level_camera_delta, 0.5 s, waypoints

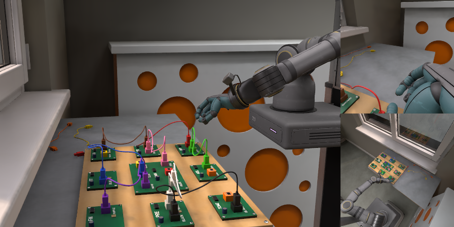R 71 241 982, -70 71 -12, -23 -7 97, 7, tips 14 25 90, 15 54 92, 5 36 62. Base. Camera 1133, 0 22 98, 100 1 0

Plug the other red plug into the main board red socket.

R500438500t500500500i500500500m500500500
